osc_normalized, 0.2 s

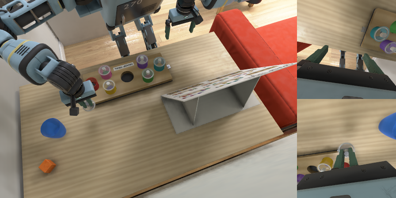R 424 -424 88, 0 0 -100, -9 -100 0, 15. L 319 79 141, -1 0 -100, -16 -99 0, 110. Base. Camera 784 -329 732, -37 19 -91, 48 88 -1

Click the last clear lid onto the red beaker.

[-0.243, 0.113, 0.046, -0.012, 0.000, 0.122, 1.00, 0.000, 0.000, 0.000, 0.000, 0.000, 0.000, -0.99, 0.000, 0.000, 0.000]
